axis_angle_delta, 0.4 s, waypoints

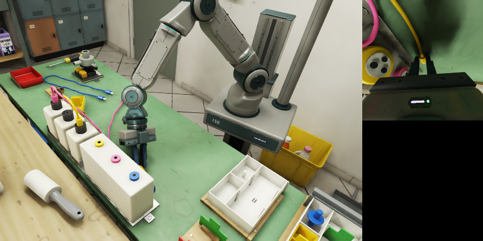R 581 -164 873, 39 39 -84, -89 40 -23, 17. Camera 1013 182 1502, -70 -35 -62, -51 86 9

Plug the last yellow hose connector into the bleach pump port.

position: 0.0 -0.1 1.4; rotation: 0.08 0.36 0.93 0.2; gripper: 0.8
